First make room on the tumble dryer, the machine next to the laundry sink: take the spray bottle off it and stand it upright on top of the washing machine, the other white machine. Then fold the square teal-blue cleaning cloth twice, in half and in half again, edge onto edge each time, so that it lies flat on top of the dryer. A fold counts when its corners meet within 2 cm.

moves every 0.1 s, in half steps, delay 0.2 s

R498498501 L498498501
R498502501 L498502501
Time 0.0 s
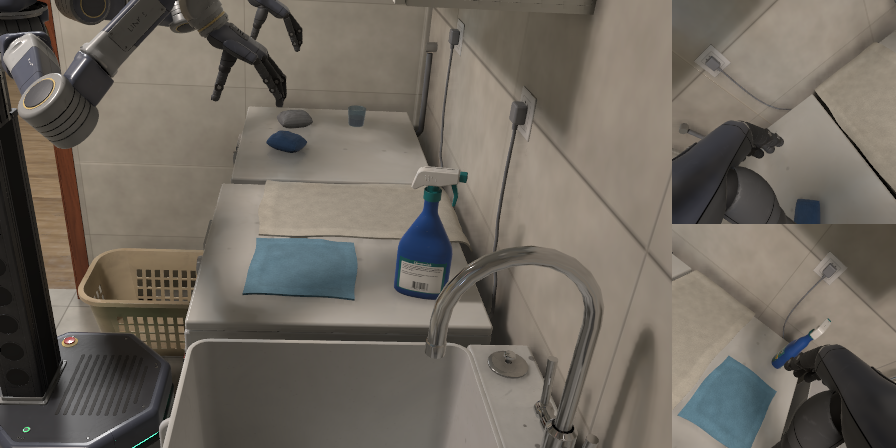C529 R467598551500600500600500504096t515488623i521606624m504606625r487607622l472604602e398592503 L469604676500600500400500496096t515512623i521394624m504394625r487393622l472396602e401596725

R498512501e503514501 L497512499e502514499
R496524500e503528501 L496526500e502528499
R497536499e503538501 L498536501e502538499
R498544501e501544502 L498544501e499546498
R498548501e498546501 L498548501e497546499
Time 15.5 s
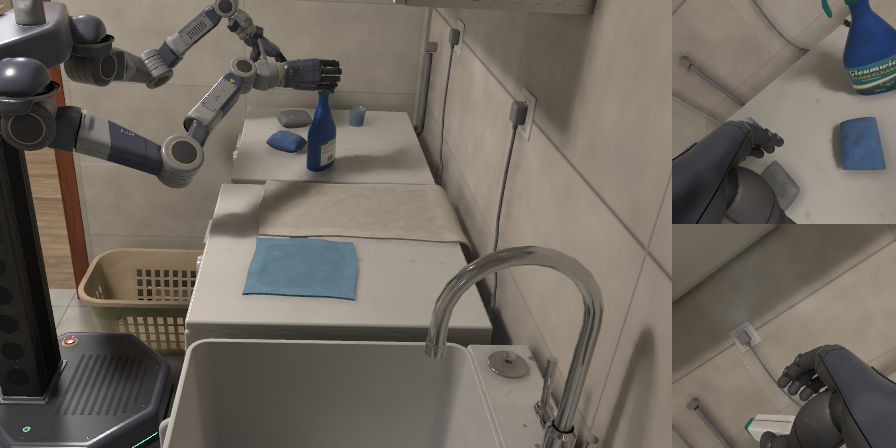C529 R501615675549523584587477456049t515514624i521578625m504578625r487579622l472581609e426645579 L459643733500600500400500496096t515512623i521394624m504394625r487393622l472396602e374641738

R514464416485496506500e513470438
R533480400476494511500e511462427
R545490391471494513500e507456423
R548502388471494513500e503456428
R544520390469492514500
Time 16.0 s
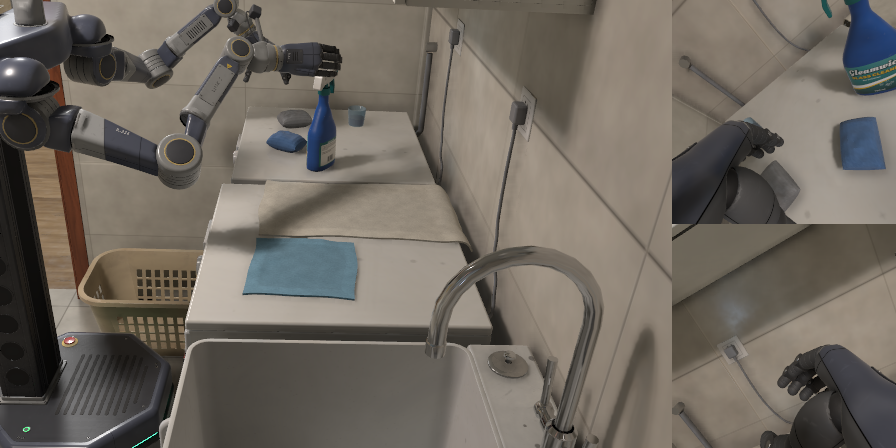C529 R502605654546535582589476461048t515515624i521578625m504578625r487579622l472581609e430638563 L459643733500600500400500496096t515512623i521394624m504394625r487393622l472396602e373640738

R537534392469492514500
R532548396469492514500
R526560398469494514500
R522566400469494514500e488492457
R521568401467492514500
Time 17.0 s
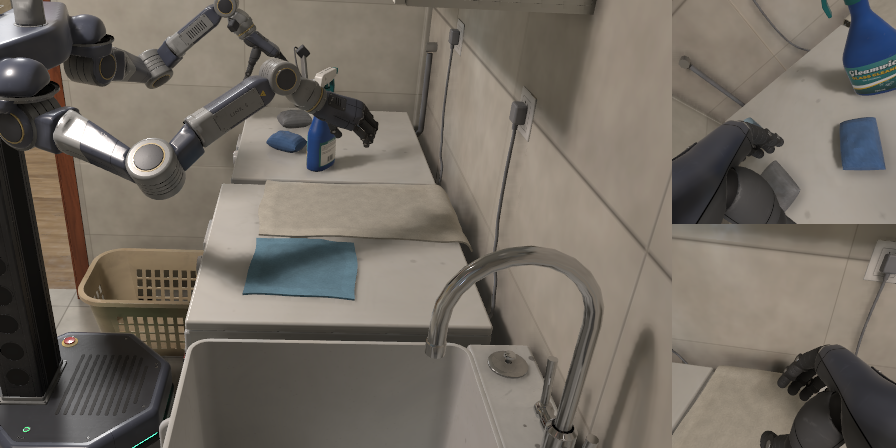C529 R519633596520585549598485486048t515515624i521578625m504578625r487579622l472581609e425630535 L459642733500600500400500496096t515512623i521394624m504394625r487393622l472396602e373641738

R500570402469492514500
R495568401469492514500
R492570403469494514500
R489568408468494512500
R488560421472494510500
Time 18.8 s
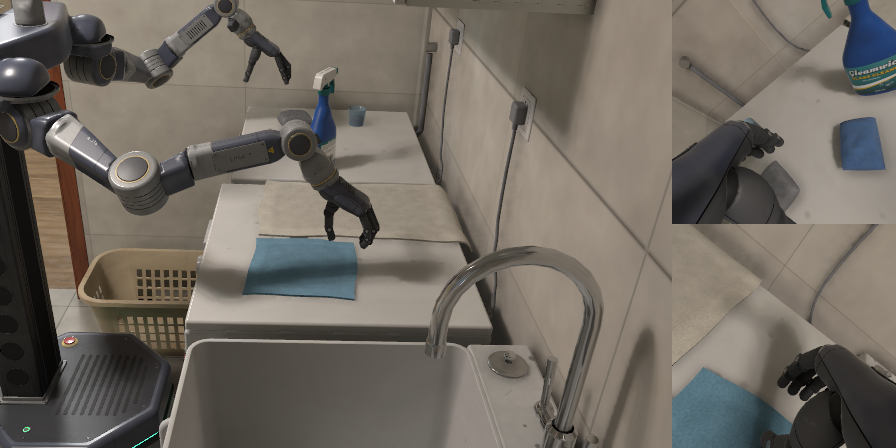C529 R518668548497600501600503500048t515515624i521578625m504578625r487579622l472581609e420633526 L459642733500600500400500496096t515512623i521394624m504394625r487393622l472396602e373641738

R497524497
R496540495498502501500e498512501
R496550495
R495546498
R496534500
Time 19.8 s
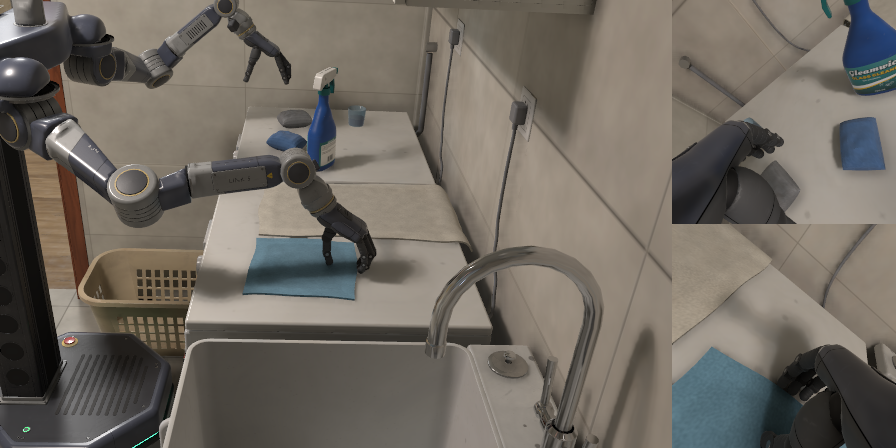C529 R518683548496600500600504499048t515515624i521578625m504578625r487579622l472581609e418640526 L459642733500600500400500496096t515512623i521394624m504394625r487393622l472396602e373641738

Rt500505500i500495500m500495500r500495500l500495500
hold
Ri500495500m500495500r500495500l501495500
Rt500504500i500495500m500495500r500494500l501495500
Ri500495500m500495500r500494500l500495500
Rt500504500i500495500m500495500r500494500l500495500
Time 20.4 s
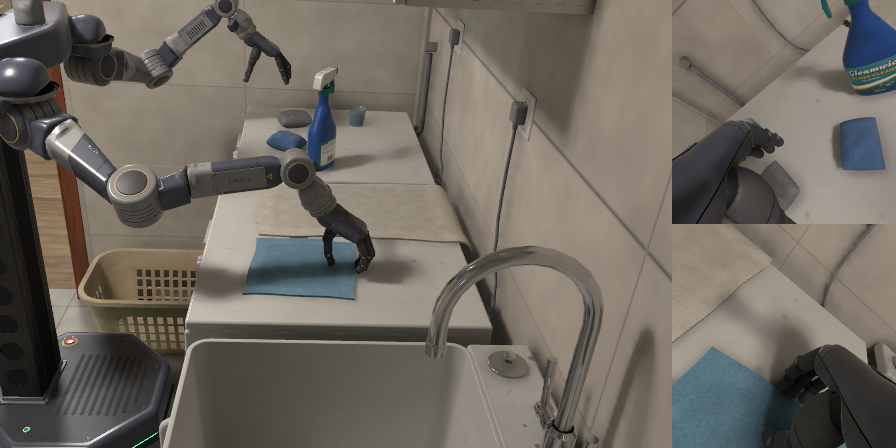C529 R518683548496600500600504499039t515519624i521574625m504573625r487574622l472576609e418640526 L459642733500600500400500496096t515512623i521394624m504394625r487393622l472396602e373641738

Rt500504500i500495500m500495500r500494500l500495500
Rt500504500i500495500m500495500r500494500l500495500
Rt500504500i500495500m500495500r500494500l500495500
Rt500504500i500495500m500495500r500494500l500495500
Rt500505500i500495500m500495500r500494500l500495500
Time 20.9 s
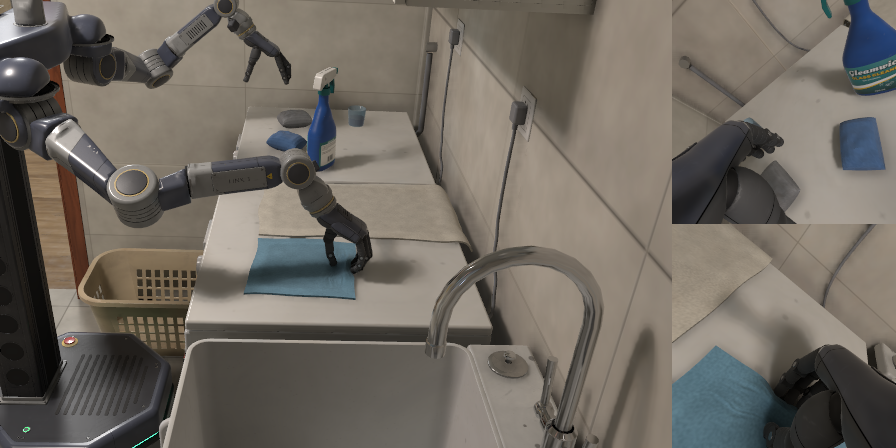C529 R518683548496600500600504499027t515524624i521566625m504565625r487564622l472568609e418640526 L459642733500600500400500496096t515512623i521394624m504394625r487393622l472396602e373641738

Rt500505500i500495500m500495500r500494500l500495500
Rt500505500i500494500m500495500r500494500l500495500
Rt500506500i500494500m500495500r500494500l500495500
Rt500506500i500494500m500495500r500494500l500495500
Rt500506500i500494500m500495500r500494499l500495500
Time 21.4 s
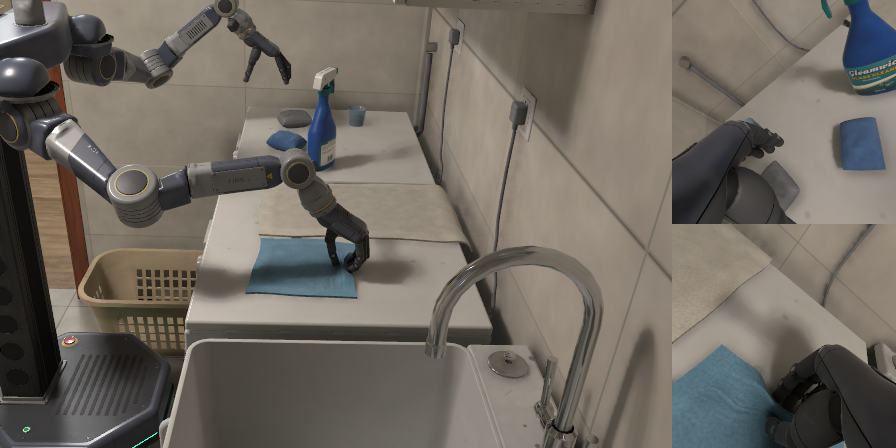C529 R518683548496600500600504499014t515529625i521558626m504558625r487555622l472560609e418640526 L459642733500600500400500496096t515512623i521394624m504394625r487393622l472396602e373641738

Rt500507500i500494500m500495500r500494499l500495500
Rt500508500i500493499m500495500l500495500
Rt500509499i500493498m500494499r500498500l500494500
Rt500507498i500495498m500498498
Rt500513496i499492497m500495498l501497500
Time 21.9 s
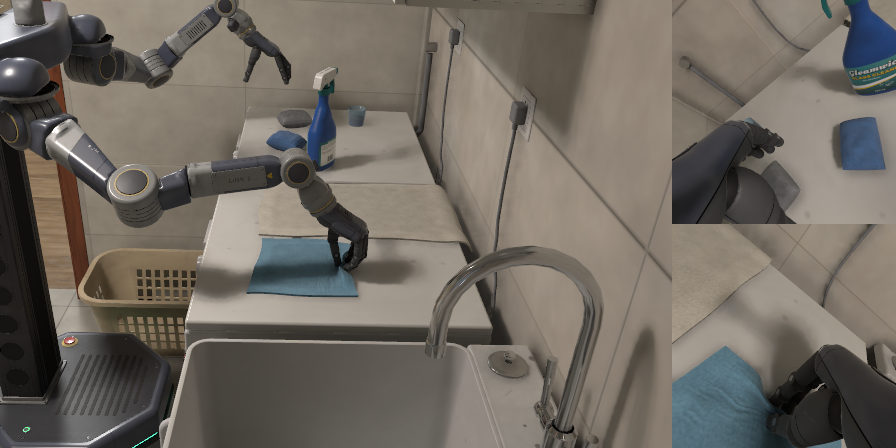C529 R518682548496600500600504499005t515533626i521552626m504553626r487547621l472553609e418640526 L459642733500600500400500496096t515512623i521394624m504394625r487393622l472396602e373640738

Rt501519494i498489496m500494497
Rt501522493i498489496m501493497
Rm501493497
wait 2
R496498500500500494500
R491494499500500483500
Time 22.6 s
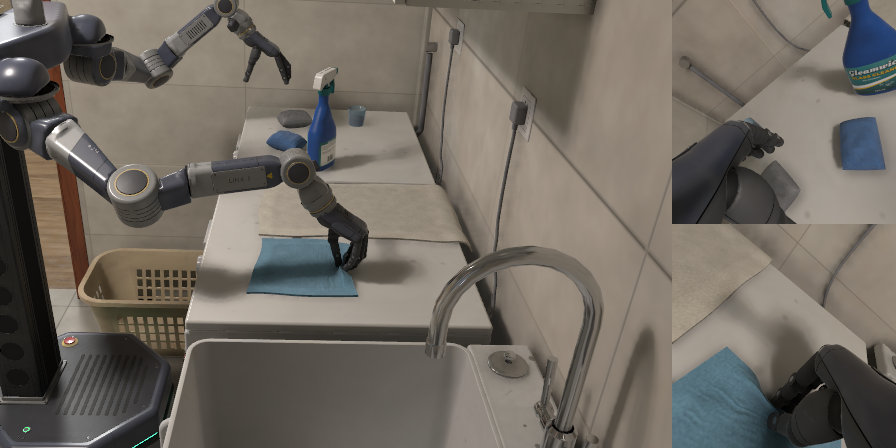C529 R518682548496600500600504499002t515534626i520550626m504552627r487547621l473549609e418640526 L459642733500600500400500496096t515512623i521394624m504394625r487393622l472396602e373641738

R482486498500500470500
R476478498500500460500e441544451
R471476498500500453500
R468480499501500451500
R467484502500500449500
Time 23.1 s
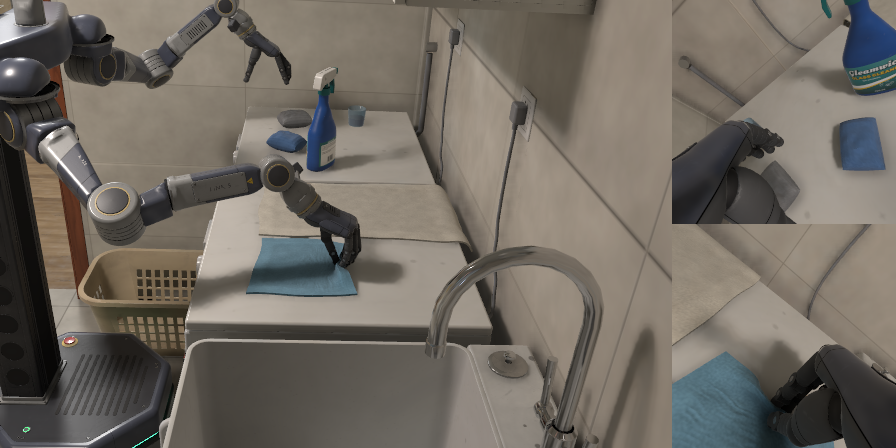C529 R515680547517598499598483499002t515535626i520551626m504552627r487547621l473549609e409647518 L459642733500600500400500496096t515512623i521394624m504394625r487393622l472396602e373641738

R465486502500498449500
R458486503500498453500
R451488501501500461500
R442490500499500475500
R432492502499500485500e429542522
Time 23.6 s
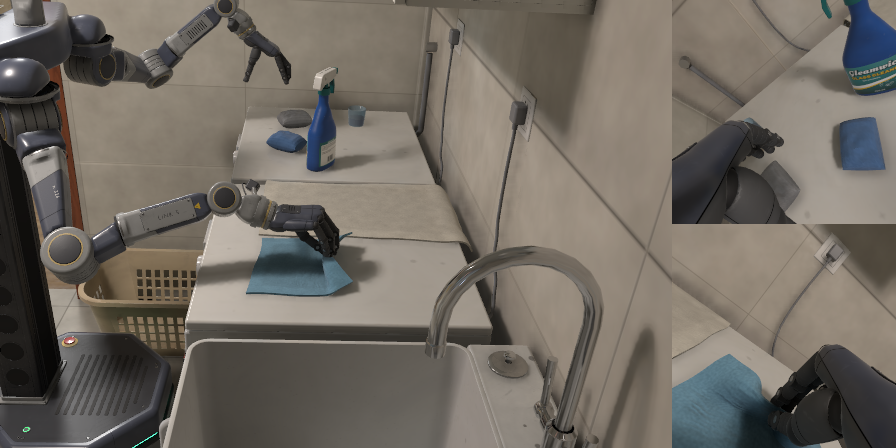C529 R507674548560580500580440500002t515535625i520552626m504553627r487547621l473549609e386670517 L459642733500600500400500496096t515512623i521394624m504394625r487393622l472396602e374641738

R426498502e429530516
R425504505e432524517
R431510504500500500500e434520518
R439516503
R451522501
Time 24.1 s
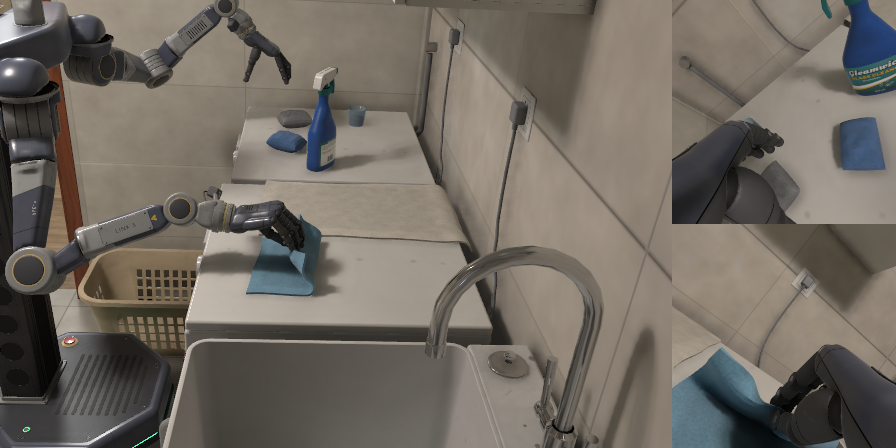C529 R489673549571571500571429500002t515536625i520552626m504553628r487547621l473549609e365682524 L459642733500600500400500496096t515512623i521394624m504394625r487393622l472396602e374640738

R462522501
R472516500
R483510500
R491504499
R496502500
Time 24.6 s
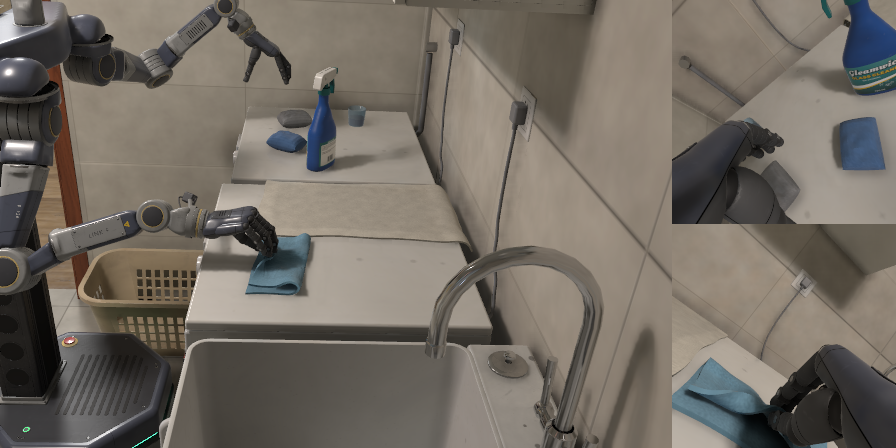C529 R477677549571571499571429500002t515536625i520552626m504553628r487547621l473549609e351686530 L459642733500600500400500496096t515512623i521394624m504394625r487393622l472396602e374640738

hold
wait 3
R499500496
hold
hold
R497500499
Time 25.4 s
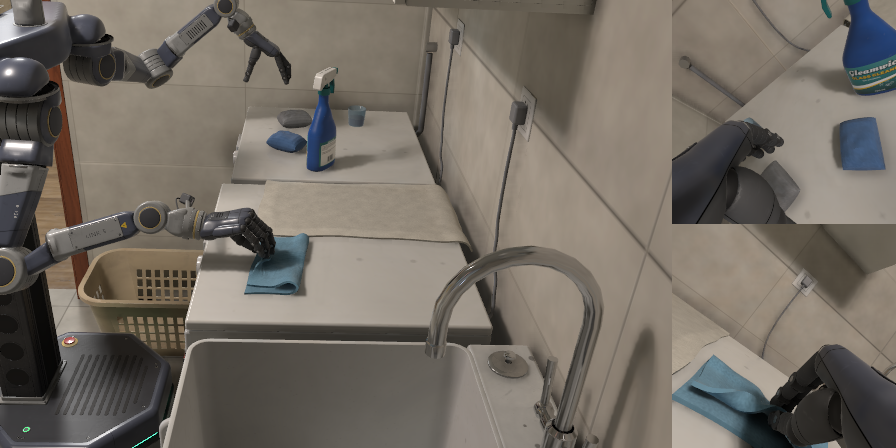C529 R476678549571571500571429500002t515536625i520552626m504553628r487547621l473549609e350686530 L459642733500600500400500496096t515512623i521394624m504394625r487393622l472396602e374640738

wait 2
R495498498500498500500
R490498497500496500500
R490500497500496500500
R492500501500496500500t502519494
R496498500t501512496i500494498m500498497r500505501l499505500
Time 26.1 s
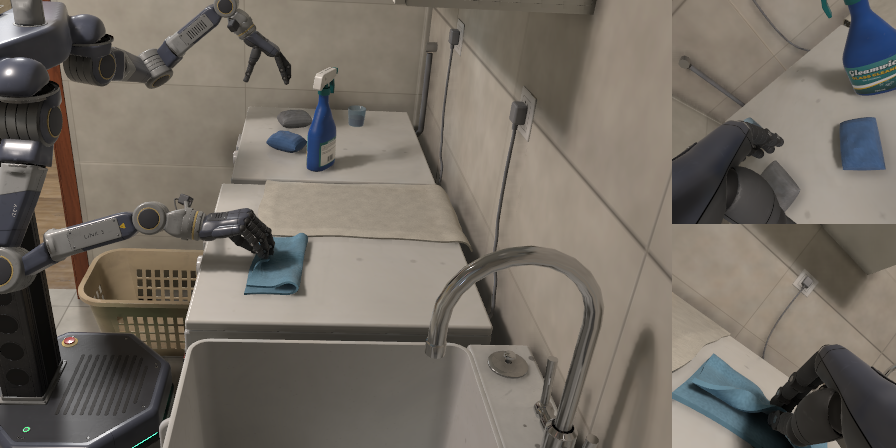C529 R476678549570571500571430501002t515536625i520552626m504553628r487547621l473549609e349685528 L459642733500600500400500496096t515512623i521394624m504394625r487393622l472396602e374640738

R497496499t500499498i501507500m500508498r500511500l498512501
Rt500491499i501515499m500516500r500523502l499522501
R497496499t500488499i500511498m500514498r500518501l500516500
Rt500489500i500513499m500509499r500511499
R499496498t500495500i500506500m500502499l501503499
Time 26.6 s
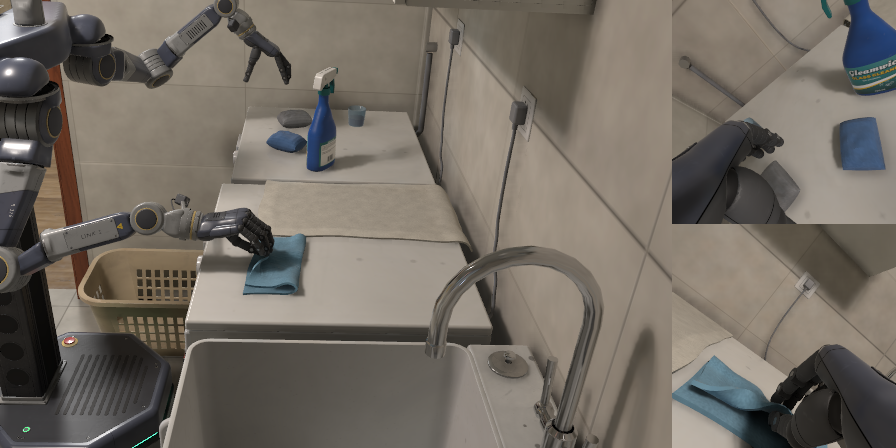C529 R475678549570571501571430502009t515535624i521557626m504560626r487558622l471560610e349684526 L459642733500600500400500496096t515512623i521394624m504394625r487393622l472396602e374640738

R499496498t500499500r500501499
R497496499
hold
R497496499
hold
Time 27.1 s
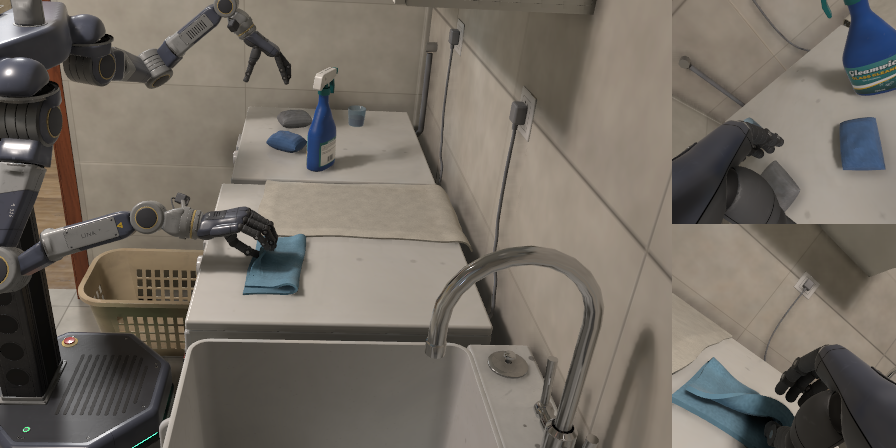C529 R475677549570571502571430502029t515525624i521569625m504569625r487569621l472570609e349683525 L459642733500600500400500496096t515512623i521394624m504394625r487393622l472396602e374640738

hold
hold
R501502497501500515500
R504504499500500530500
R506504500499500537500
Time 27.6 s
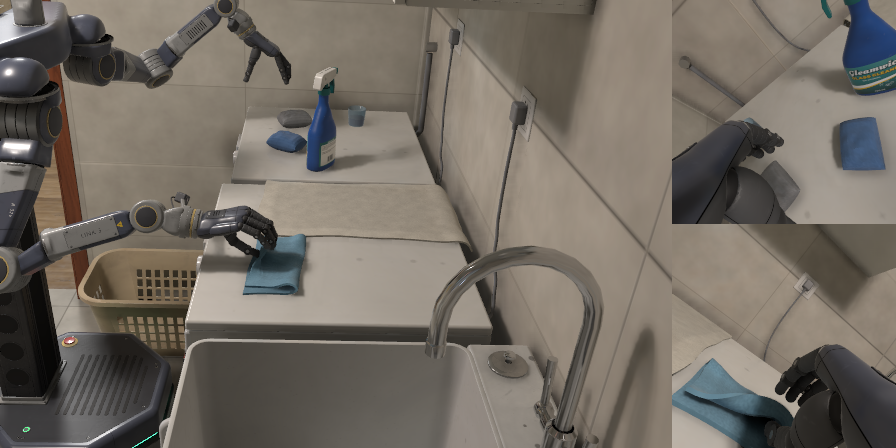C529 R475677549569572502572431502029t515525624i521569625m504569625r487569622l472570609e349683525 L459642733500600500400500496096t515512623i521394624m504394625r487393622l472396602e374640738

R506504500500500534500t500504500i500497500m500495500r500496500l500495500
R503502501499500526500i500496500r500495500
R497502499499500515500t500504500i500496500m500495500r500495500l500495500
R491502499499500498500t500504500i500496500m500495500r500495500l500494500
R487502499500500483500i500496500m500495500r500495500l500494500e462522518
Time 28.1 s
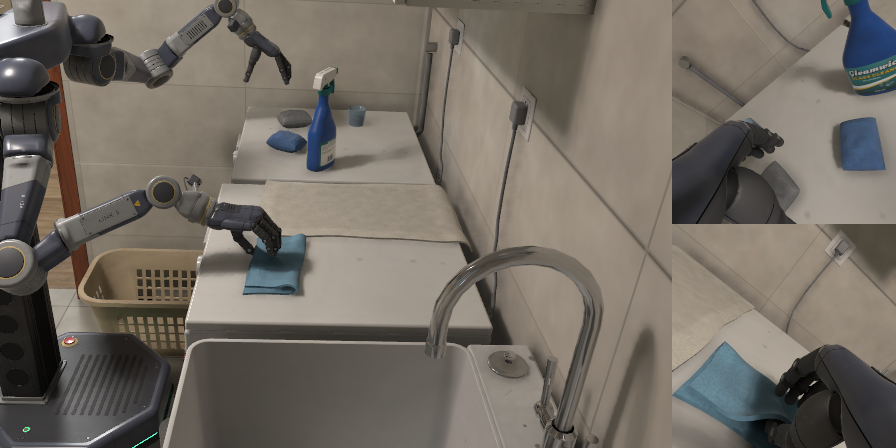C529 R476679549547588501588453503024t515527624i521567625m504565626r487566622l472567610e363673512 L459642733500600500400500496096t515512623i521394624m504394625r487393622l472396602e374640738

R487500499501500474500t500503500i500496500m500494500r500495500l500494500e445534535
R487500499501500470500t500503500i500496500m500495500r500495500e438542551
R485502499501500470500t500504500i500496500e439538555
R487502499501500474500t500504500i500495500e450530550
R491502499500500483500t500504500
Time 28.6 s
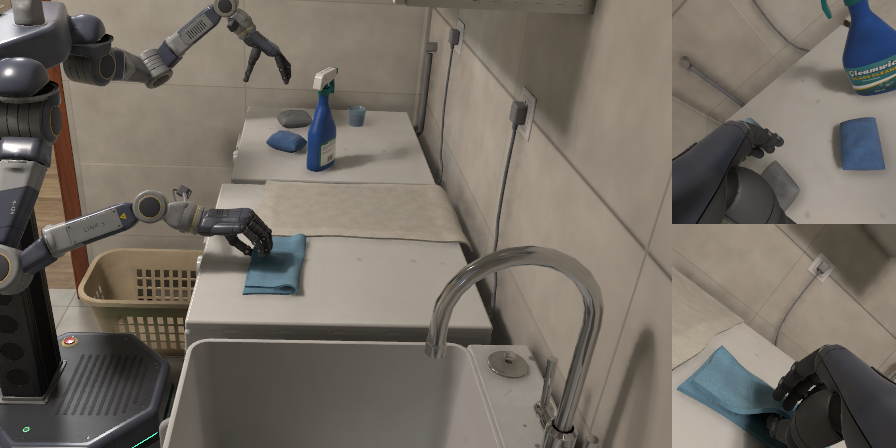C529 R473679549562578502578438502011t515532624i521560625m504557626r487558622l472559610e353679519 L458642733500600500400500496096t515512623i521394624m504394625r487393622l472396602e374640738

R494504500501500491500t500501500i500499500m500499500r500497500l501497500
R496502500t500504499i500498499m500497499r500494500l501494500
Rt500506498i500497499m500496499r500494500
hold
hold
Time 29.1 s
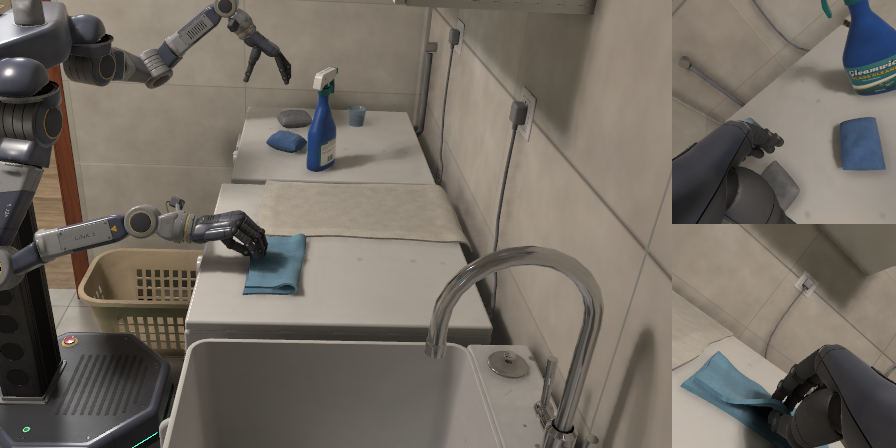C529 R472679549571571502571429502004t515537624i521556625m504555625r487553622l473555610e345684527 L459642733500600500400500496096t515512623i521394624m504394625r487393622l472396602e374640738

Rr500499500l500499500
R497498499500498500500m500497499
R493498498500496500500t501506498
R490498497500496500500
Rt500503499i500500499m500500499r500503500l499503500
R496500500500498500500t500497500i500504500m500506500r500508500l500506500
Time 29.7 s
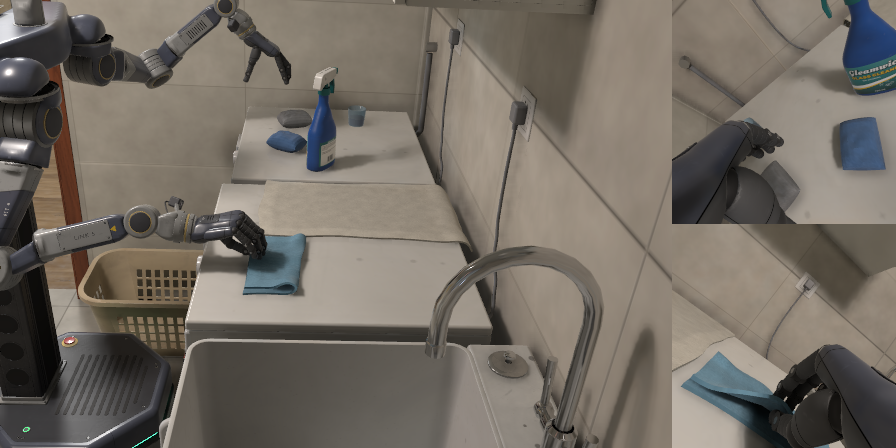C529 R471679549570571503571430503003t515537624i521555625m504554625r487550622l473552610e344683525 L459642733500600500400500496096t515512623i521394624m504394625r487393622l472396602e374640738

Rt500494501i500507501m500509500r500513500l500512500
Rt500493501i500507501m501508500r500511500l500509500
Rl500506500
Rl500504500
hold
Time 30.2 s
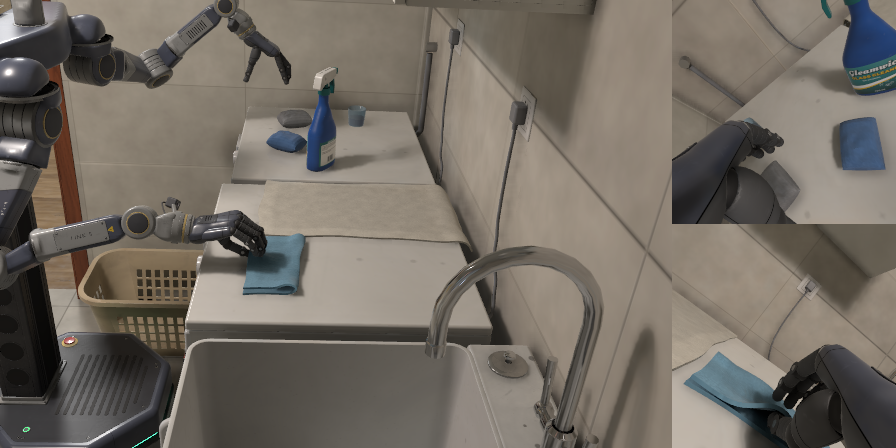C529 R471679549570571504571430504014t515532624i521561626m504562625r487561622l473562610e344681524 L459642733500600500400500496096t515512623i521394624m504394625r487393622l472396602e374640738

hold
R499498498
R497498499
R489498500501500502500
R481492501500500504500
R470482500500506506500
R467472502501512508500t500496500i500504500m500504500r500504500l500504500e494504507
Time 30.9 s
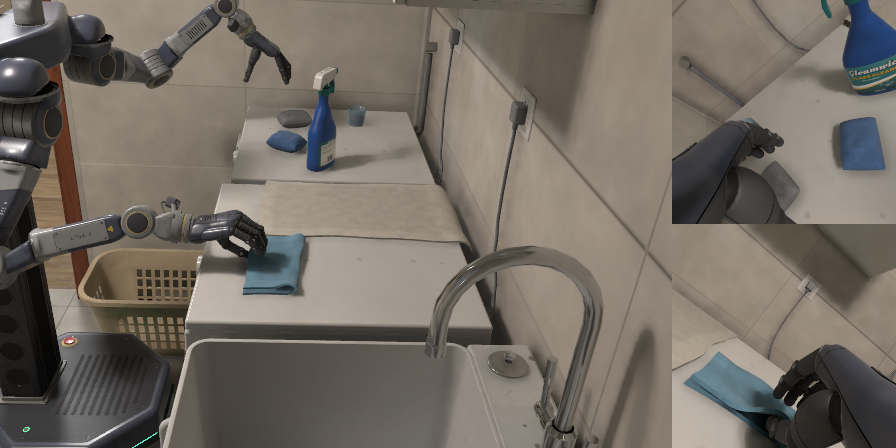C529 R470679549570571504571430504018t515530624i521563626m504563625r487564622l472566610e343681523 L459642733500600500400500496096t515512623i521394624m504394625r487393622l472396602e374640738

R476462505500524511500t500488500i500512500m500512500r500511500l500511500e523520521
R489460506502538510500t500485500i500515500m500515500r500515500l500513500e553542557
R500472504505542507500t500488500l500512499
R506488504504538505500r500507500
R506496504504536505500e559524555
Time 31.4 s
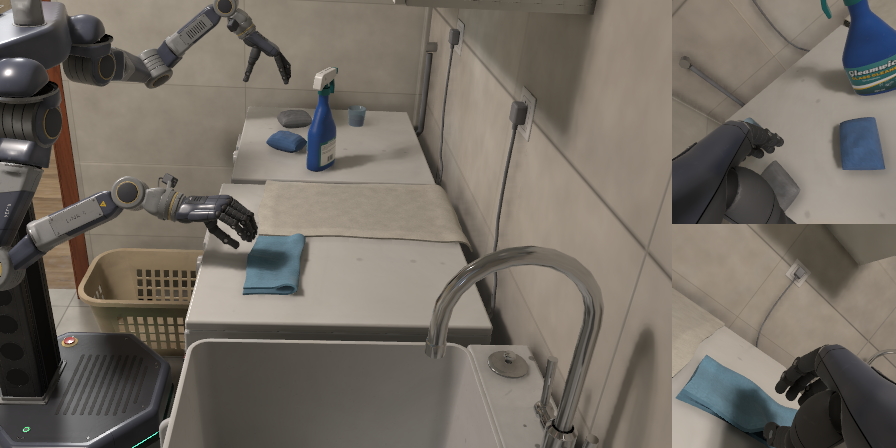C529 R464671549564577492576436490037t515521625i521573626m504573625r487573622l472575610e347685529 L458642733500600500400500496096t515512623i521394624m504394625r487393622l472396602e374640738

R505500502504536505500l500501500
R505498502503538503500
R508496505503538503500
R511494507503540503500
R513496506504548505500
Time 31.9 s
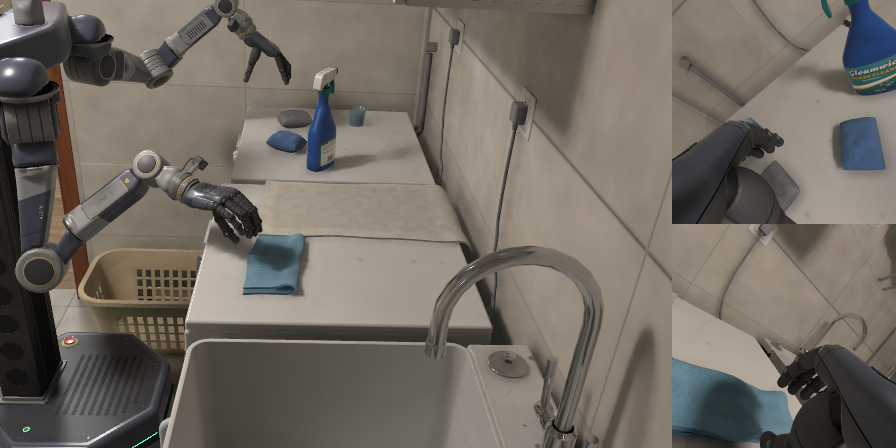C529 R465670550554580474570441460049t515514624i521579626m504579625r487580622l472582609e364691541 L459642733500600500400500496096t515512623i521394624m504394625r487393622l472396602e374641738

R514494508504556505500
R514492510506560504500e616458542
R514492508507556506500e587472572
R511494507507548506500e550492599
R508496505506542504500e527498612
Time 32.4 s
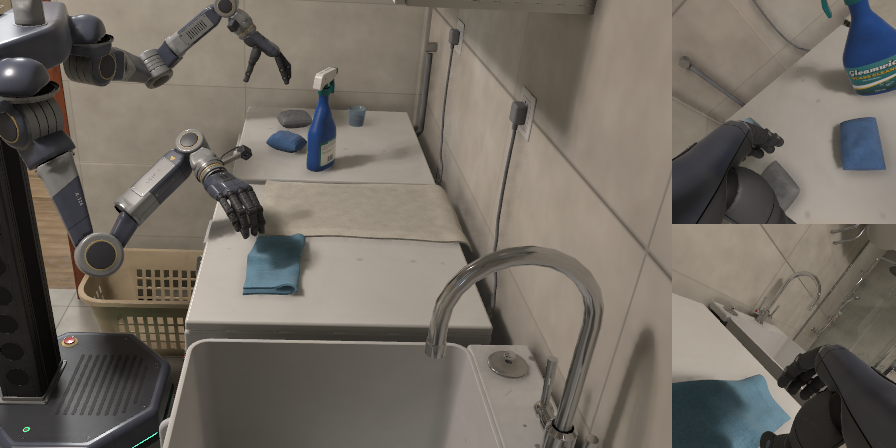C529 R469668551534583456544445429050t515514625i521579626m504579625r487580622l472582609e394682544 L459643733500600500400500496096t515512623i521394624m504394625r487393622l472396602e374641738

R510498503504540505500e521490614
R511498500504542505500e525476612
R512498498508544504500e529462602
R514498480517536504500e536454568
R516498456527526503500e537454531
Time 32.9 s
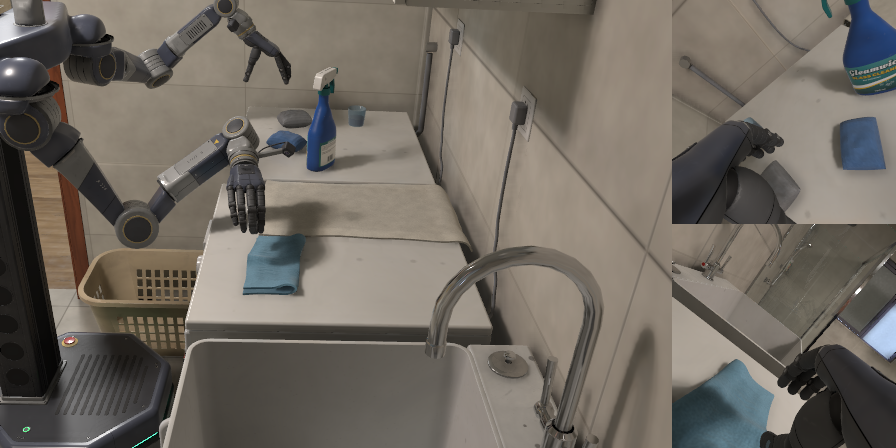C529 R471667552509587452512451414049t515514625i521579626m504579625r487580622l472582609e403678573 L458642733500600500400500496096t515512623i521394624m504394625r487393622l472396602e373641738

R516496428539512501500e535458515
R517496408549500499500e536456510
R515498403551496498500e541448502
R513500410548494497500e544446481
R510500430537494495500e536458470
